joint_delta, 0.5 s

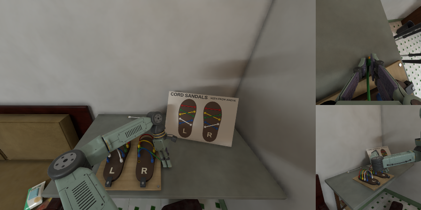R joints -61 83 91 109 67 94 54, 600 -20 27, -40 -30 -86, -90 28 32, 12. Torso joints 621. Base. Camera 245 6 611, 84 6 -54, 7 -100 0

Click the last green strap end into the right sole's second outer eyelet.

R504521486499489512486488 B500500500
